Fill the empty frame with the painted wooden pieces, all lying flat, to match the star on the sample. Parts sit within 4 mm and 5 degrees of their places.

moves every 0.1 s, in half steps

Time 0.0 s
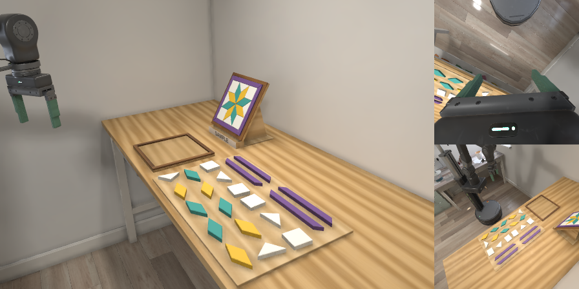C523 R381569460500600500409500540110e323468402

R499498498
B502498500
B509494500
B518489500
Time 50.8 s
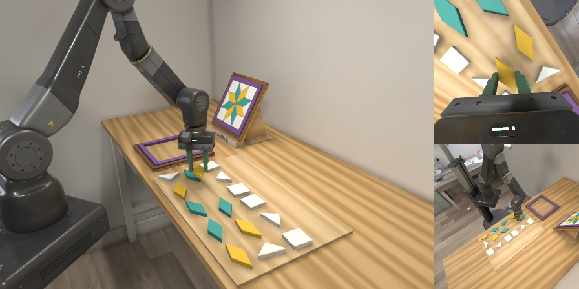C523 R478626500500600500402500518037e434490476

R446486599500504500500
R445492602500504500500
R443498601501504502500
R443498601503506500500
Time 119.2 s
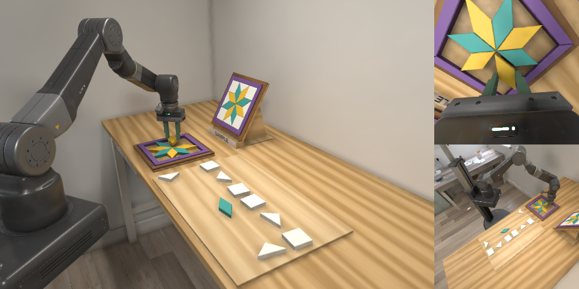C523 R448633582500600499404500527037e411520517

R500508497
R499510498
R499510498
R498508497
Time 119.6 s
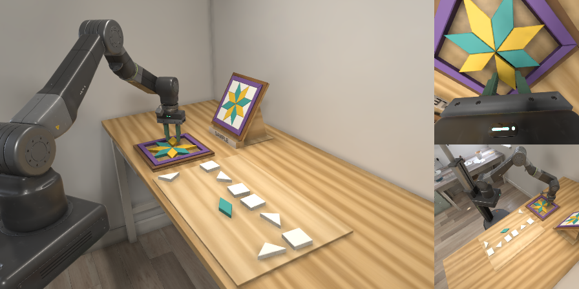C523 R448636582500600499404500527037e411522517

R495508496
R495506496
R498504497
hold
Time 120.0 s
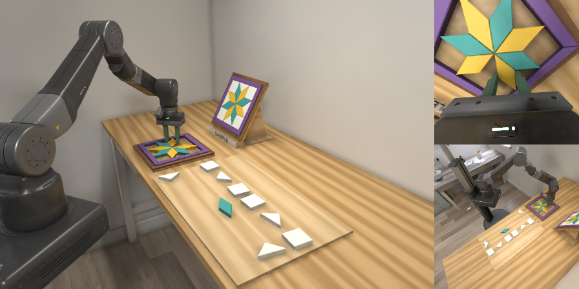C523 R447637582500600499404500527037e411522518

hold
R500500497502500499510
R499500498502500499509
R499498498
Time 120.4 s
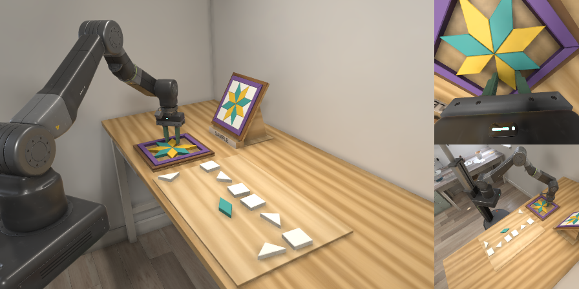C523 R447638582501600500404500527037e411522518

hold
hold
hold
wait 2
R502482499
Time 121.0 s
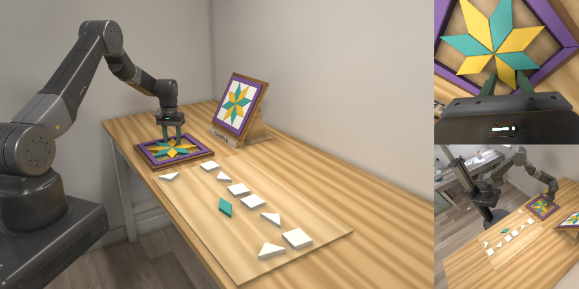C523 R447638582501600500404501527046e411522518

R502468496500500500508
R507460480
R516460461500498500500
R527462436500496500500
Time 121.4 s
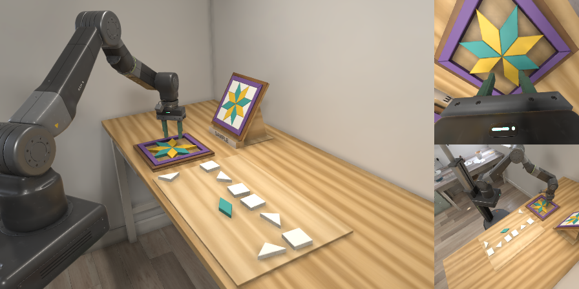C523 R450629576501600500403501526054e411515513

R536466414500496500500
R544470401500496500500
R547476394498496501500
R547484391498496501500
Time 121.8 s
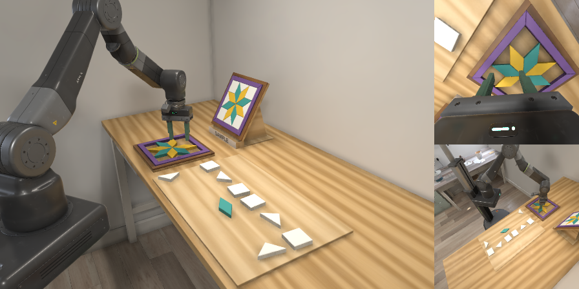C523 R459623554500600500403500523054e417503502

R548492393500496500500
R548496393500494500500
R547498391
R547498391499496498500
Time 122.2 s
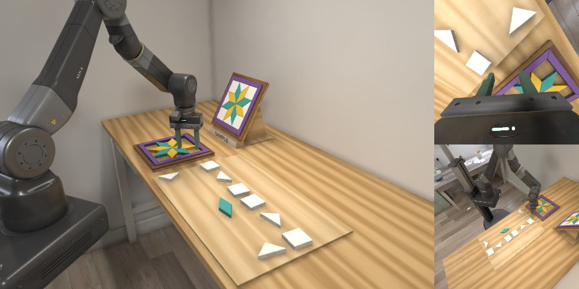C523 R470623531500600501402500520054e424495491

R547498391499496498500
R546498393500496500500
R546498393500496500500
R547498391497496500500
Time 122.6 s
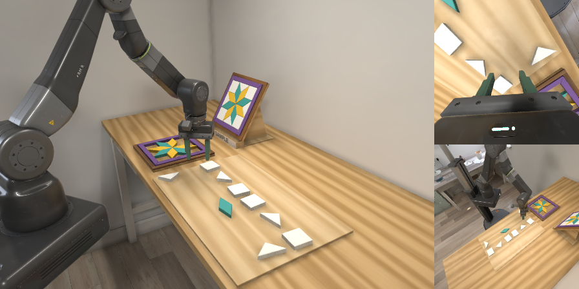C523 R480623507500600501401500516054e431491479

R548498393497496500500
R547500394500496500500
R546502393500496500500
R546508393499494498500
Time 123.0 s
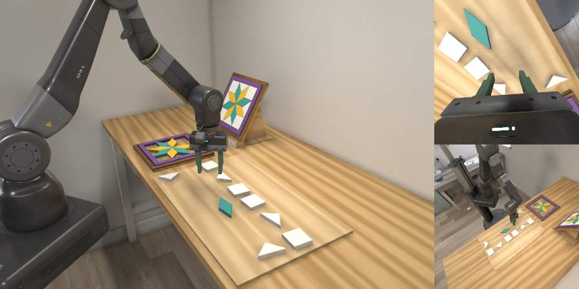C523 R491623483499600501401499513054e439489468

R545514395
R541520406499496498500
R533522419499496498500
R523526444499496498500
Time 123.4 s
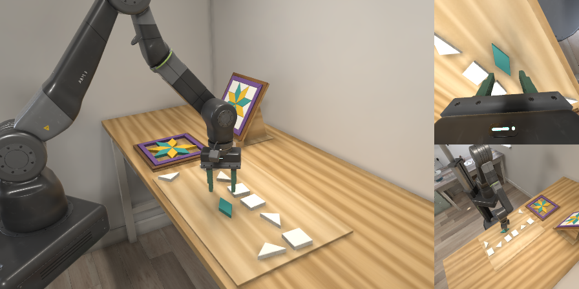C523 R500628464500600501400500510054e448491458

R514528465
R505524484
R501516494
R497508500
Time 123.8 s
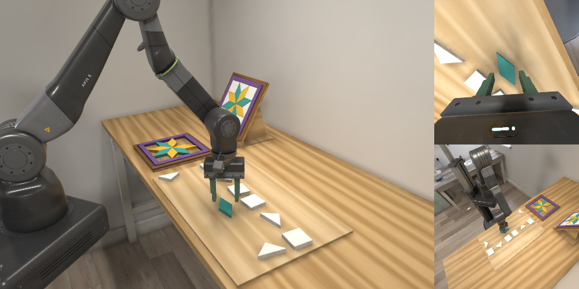C523 R501633461500600500400500509054e453495457

R497504500
hold
hold
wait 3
R497498502
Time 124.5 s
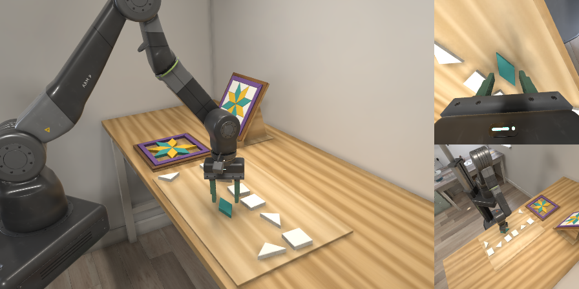C523 R501634461500600500400500509054e453495457

hold
hold
hold
R497510500
R496522501
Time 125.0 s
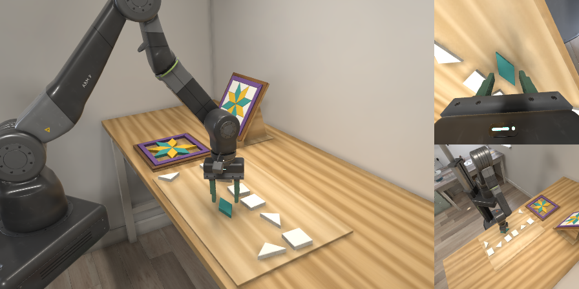C523 R501634461500600500400500509054e454496458

R497520502
R497510500500500500460
R499502498500500500460
R499500498500500500460
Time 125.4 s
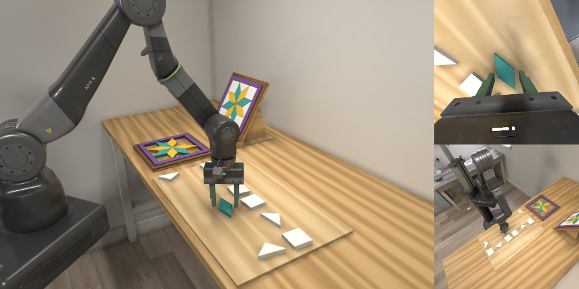C523 R501638461500600500400500509048e455498459

R497498500500500500460
R497498500500500500490
R497498500500500500490
R497498500500500500490
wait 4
R499480498
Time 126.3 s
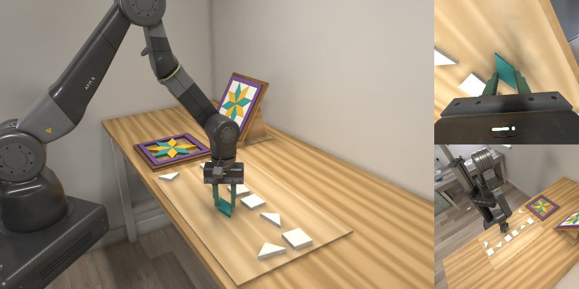C523 R500637462500600500400500509037e455498459

R497462502
R491458519500506500500
R483464542500512500500
R472472567500518500500
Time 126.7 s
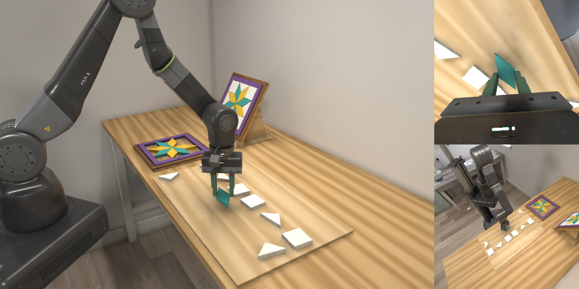C523 R499630466500600500401500514037e449493459

R463476589500524500500
R459480604500526500500
R458484612502524499500
R455492615503524500500
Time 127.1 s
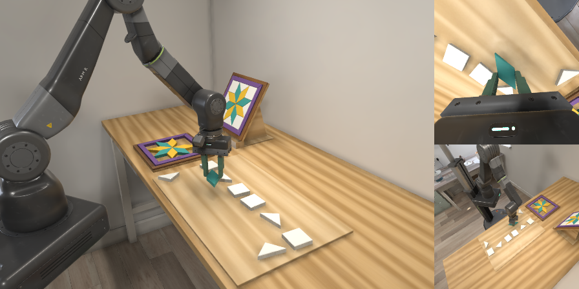C523 R491626488501600500405501532037e440491470

R454498613501526502500
R455498615501526502500
R455498615500524500500
R454500613502524499500
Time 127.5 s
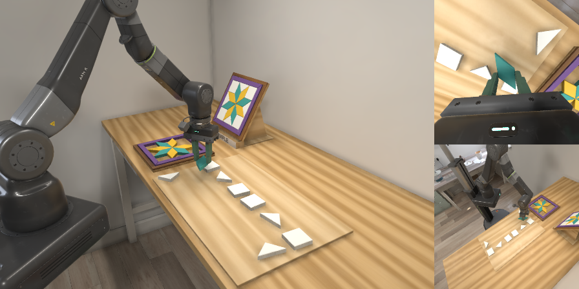C523 R482625514500600499413501549037e433494483

R455500612503526500500
R456498613501526502500
R455498615500524500500
R455498615502524499500
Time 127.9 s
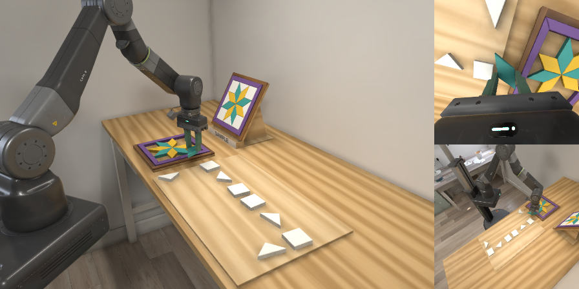C523 R472625539500600499424501565037e426500495

R456498613503526500500
R456502613501526502500
R457508611500524500500
R461512600502524499500
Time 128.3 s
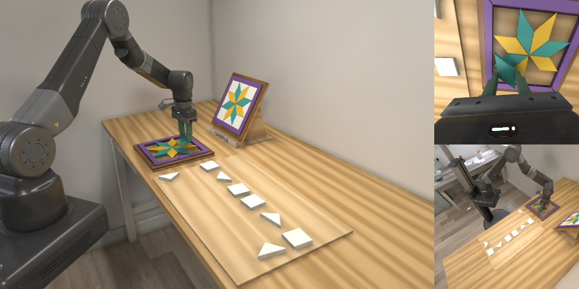C523 R463626564500600499438501579037e419510507

R467514584503524500500
R476518559503520500500
R486520535502512499500
R493518515500506500500
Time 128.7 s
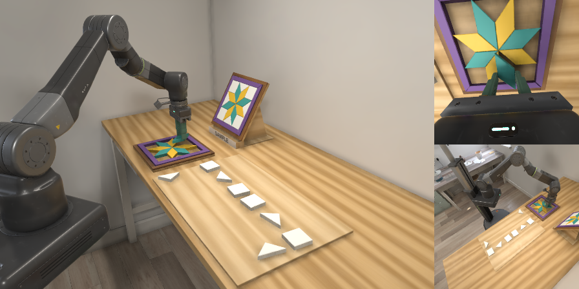C523 R457630579500600500450500587037e416519514

R497514502
R499510498
hold
R502500499
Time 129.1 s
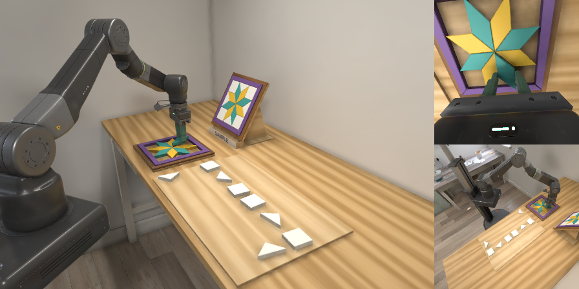C523 R457633579500600500451500587037e416521515

hold
hold
R499498498
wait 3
R499498496
hold
